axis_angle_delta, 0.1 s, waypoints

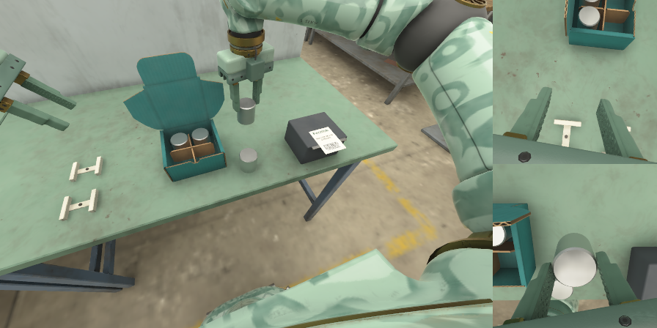R 561 -159 141, -1 0 -100, 21 -98 0, 48. L 599 221 181, 1 -51 -86, -99 11 -8, 52. Base. Head -20 54. Camera 190 -25 421, 55 -20 -81, -34 -94 0

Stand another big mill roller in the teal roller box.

right position: -3.0 7.3 0.8; rotation: 0.03 0.03 1.00 16.6; gripper: 3.7
left position: 0.9 1.1 0.2; rotation: 0.23 -0.20 -0.95 2.5
base: 0.0 0.0 0.0
head: 0.8 0.0
